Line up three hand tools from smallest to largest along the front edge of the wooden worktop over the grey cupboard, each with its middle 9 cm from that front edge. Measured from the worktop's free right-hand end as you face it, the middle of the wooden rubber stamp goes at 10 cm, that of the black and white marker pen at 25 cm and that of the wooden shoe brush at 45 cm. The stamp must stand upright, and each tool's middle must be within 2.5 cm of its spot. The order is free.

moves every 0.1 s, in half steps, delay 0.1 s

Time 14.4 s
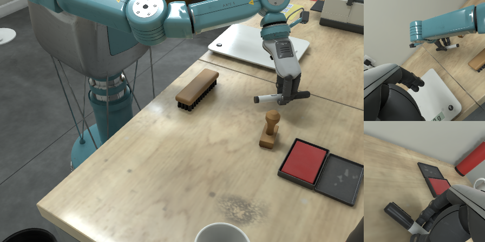C541 R561626412505600501511500401012t515530624i521557625m504558625e483587434 L511582490500600500416500554096t515512623i521394624m504394625e542536554

R500492500
hold
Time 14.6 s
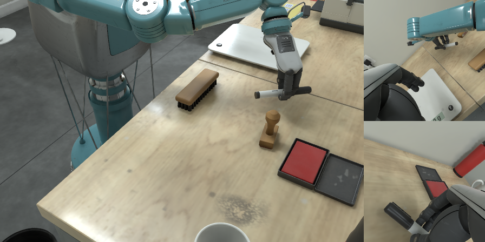C541 R561624412505600501511500401012t515530624i521557625m504558625e483586434 L511582490500600500416500554096t515512623i521394624m504394625e542536554

hold
R483490494
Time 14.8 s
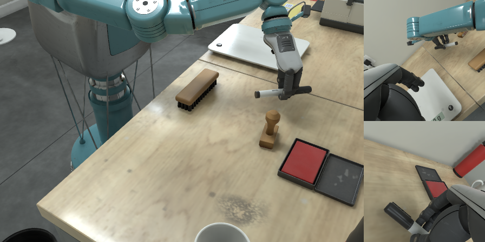C541 R561624412505600501511500401012t515530624i521557625m504558625e483586434 L511582490500600500416500554096t515512623i521394624m504394625e542536554

R462482487500496500500e465510442
R437476476500486500500
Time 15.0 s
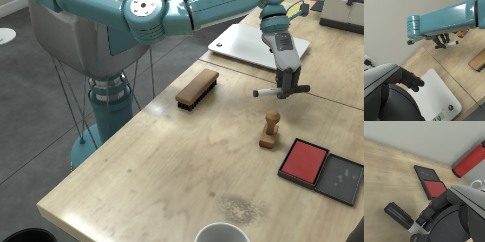C541 R558622411505600500513500401012t515530624i521557625m504558625e480587428 L511582490500600500416500554096t515512623i521394624m504394625e543536554

R418474470500476500500
R405474465502470500500
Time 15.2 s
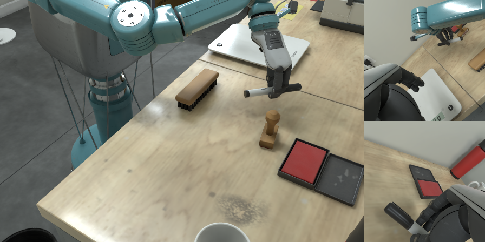C541 R549620408506600500521499402012t515530624i521557625m504558625e472590418 L511582490500600500416500554096t515512623i521394624m504394625e543536554

R399482462502466502500
R397490462500466502500
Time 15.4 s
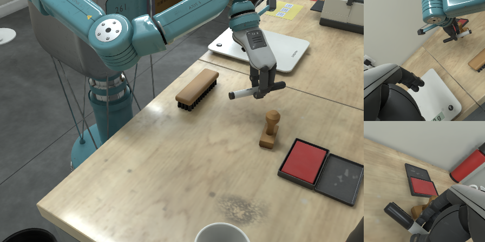C541 R542618405506600501530500404012t515530624i521557625m504558625e466592413 L511582490500600500416500554096t515512623i521394624m504394625e543536554

R399496462500466502500e383510434
R399498462500464502500
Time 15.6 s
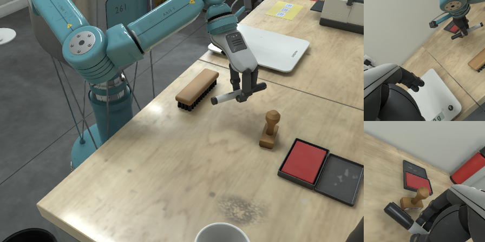C541 R528617400505600502544499410012t515530624i521557625m504558625e448594401 L511582490500600500416500554096t515512623i521394624m504394625e543536554

R397500462500464502500
R397500462502466502500
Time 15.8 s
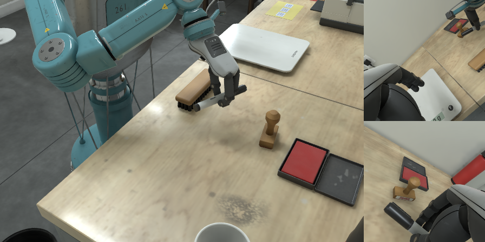C541 R517617396505600502556499417012t515530624i521557625m504558625e435595396 L511582490500600500416500554096t515512623i521394624m504394625e543536554

R399500462502466502500
R399500462500466502500
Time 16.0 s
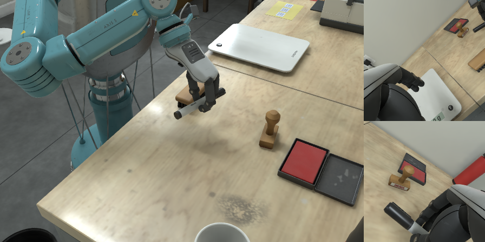C541 R506617392504600503566500425012t515530624i521557625m504558625e420594393 L511582490500600500416500554096t515512623i521394624m504394625e543536554

R401504464500466500500
R411520469502470500500
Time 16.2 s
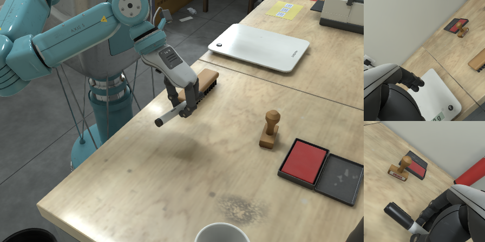C541 R495617388504600503575499434012t515530624i521557625m504558625e405590393 L511582490500600500416500554096t515512623i521394624m504394625e543536554

R428540473502474502500
R456554483500484502500
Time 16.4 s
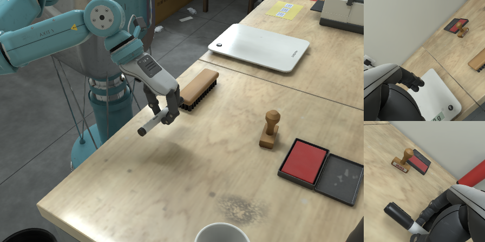C541 R487621385503600504581500442012t515530624i521557625m504558625e394586395 L511582490500600500416500554096t515512623i521394624m504394625e543536554

R481558492500494500500
R496550497
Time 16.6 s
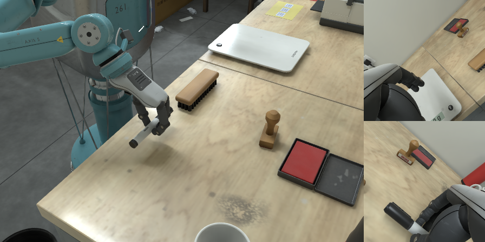C541 R485627384503600504583500444012t515530624i521557625m504558625e390586396 L511582490500600500416500554096t515512623i521394624m504394625e543536554

R498536498
R500518500
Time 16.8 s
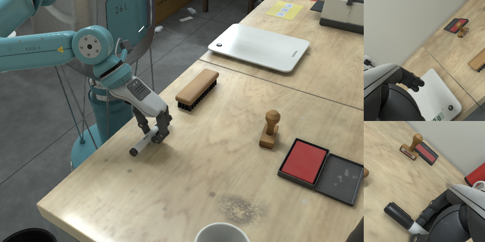C541 R485632384503600504583500444012t515530624i521557625m504558625e390586396 L511582490500600500416500554096t515512623i521394624m504394625e542536554

R500506500
hold
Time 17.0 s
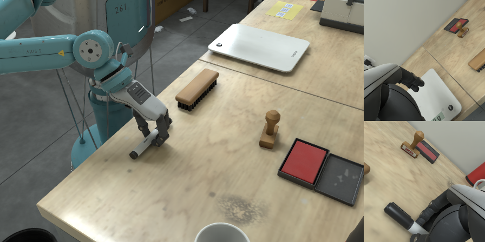C541 R485632384503600504583500444012t515530624i521557625m504558625e390586396 L511582490500600500416500554096t515512623i521394624m504394625e542536554

hold
Rt500510498i500493498
R500502500t500503499i500498499m500499499
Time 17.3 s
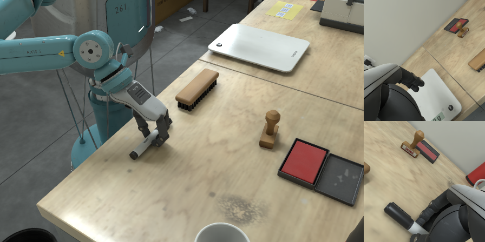C541 R485632384503600504583500444012t515530624i521557625m504558625e390586396 L511582490500600500416500554096t515512623i521394624m504394625e542536554

Rt500499500i500501500m500501500
Rt500499500i500501500m500502500
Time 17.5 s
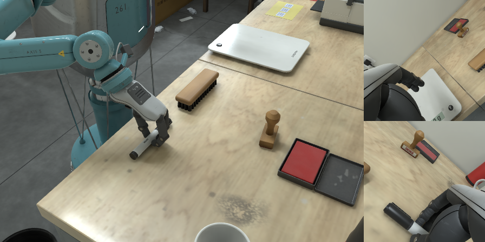C541 R485633384503600504583500444013t515529624i521557625m504558625e390586396 L511582490500600500416500554096t515512623i521394624m504394625e542536554

R500498500t500499500i500502500m500502500
R500492500t500498500i500502500m500503500
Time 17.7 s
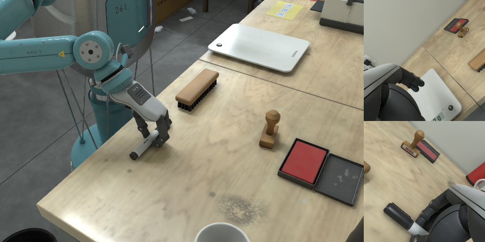C541 R485633384503600504583500444015t515528624i521558625m504559625e390586396 L511582490500600500416500554096t515512623i521394624m504394625e542536554

R500474500t500494500i500507500m500507500
R502456500t500490500i500514500m500513500
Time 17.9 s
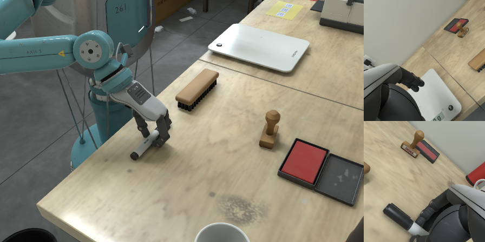C541 R485631384503600504583500444018t515527624i521560625m504561625e390586396 L511582490500600500416500554096t515512623i521394624m504394625e542536554

R512434499500506500500t500486500i500518500m500517500
R528424499500512500500t501483500i500519500m500518500e547504486
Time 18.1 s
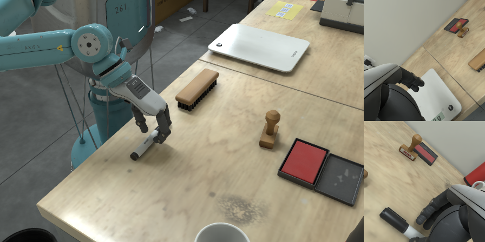C541 R485627384503600504583500444028t515523624i521565625m504567625e390586396 L511582490500600500416500554096t515512623i521394624m504394625e542536554

R558436499498518502500i500514500m500514500e584516480
R584456498498524502500t500494500e621530481
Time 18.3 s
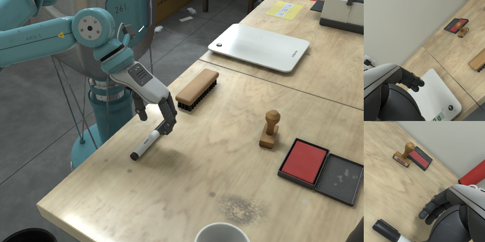C541 R489617383503600504579500439055t515511625i521581626m504581625e400587394 L511582490500600500416500554096t515512623i521394624m504394625e542536554

R601474500498528502500e638530491
R605484501498530502500e639516503
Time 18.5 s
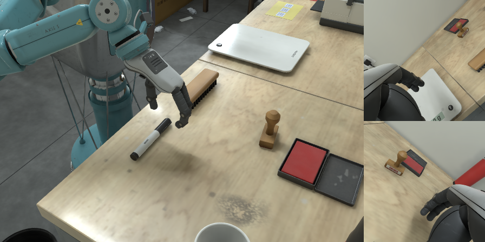C541 R499614383502600504573501432063t515507624i521585625m504586625e414590392 L511582490500600500416500554096t515512623i521394624m504394625e542536554

R605488501496530502500i500501500
R607488499496528500500
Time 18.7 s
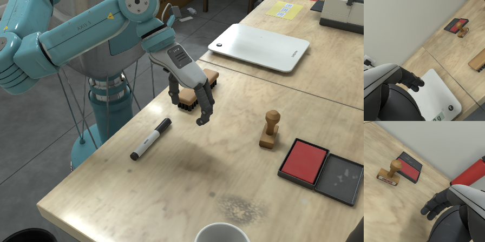C541 R510612384501600503565501424063t515507624i521586625m504586625e429591394 L511582490500600500416500554096t515512623i521394624m504394625e542536554

R607490499496528500500
R605490499496528500500
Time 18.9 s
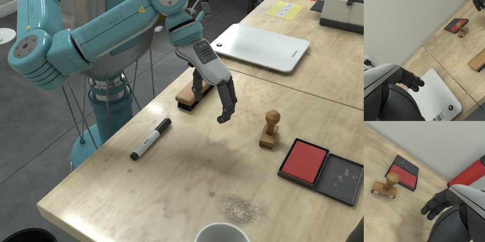C541 R521611383501600502557501418064t515507624i521586625m504586625e442590397 L511582490500600500416500554096t515512623i521394624m504394625e542536554

R601490500496526500500
R595492498498524500500
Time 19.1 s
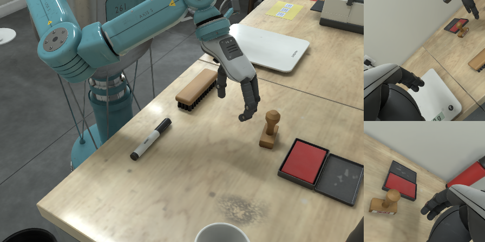C541 R532609384500600501548501412064t515507624i521586625m504586625e455587403 L511582490500600500416500554096t515512623i521394624m504394625e542536554

R580494498498518500500
R562494498
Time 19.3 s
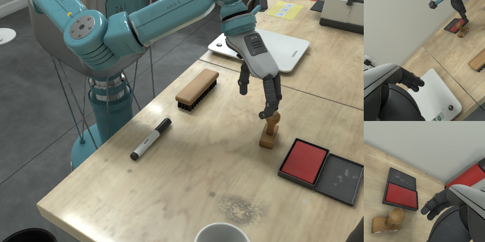C541 R542608384500600501541501409064t515507624i521586625m504586625e464583410 L511582490500600500416500554096t515512623i521394624m504394625e542536554

R534498496498504498500
hold
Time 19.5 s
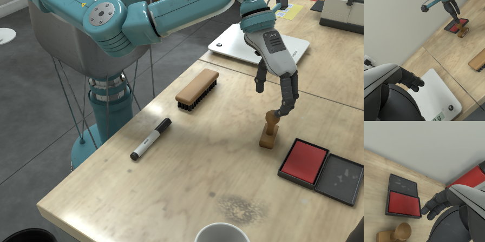C541 R548607384500600501539501408064t515507624i521586625m504586625e469581413 L511582490500600500416500554096t515512623i521394624m504394625e542536554

hold
hold
